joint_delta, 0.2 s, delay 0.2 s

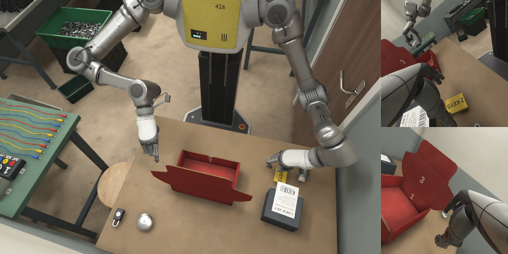R joints 47 51 -68 128 14 -67 71, 594 -90 1014, 23 9 -97, 90 37 25, 40, tips 12 12 134, 16 89 135, 7 47 80, -11 44 71. L joints 14 34 12 108 78 -114 -62, 498 386 934, 0 0 -100, -3 100 0, 100, tips 9 10 133, 23 -112 135, 6 -102 135, -11 -43 71. Torso joints 811. Base. Camera 925 203 1808, -49 -21 -84, -28 96 -7

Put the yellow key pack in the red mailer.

R501500500500501500500499t501500500i500500500m500500500r500500500 L498508486485502513482501t501496501i503504501m500495500r500500500 B500500500
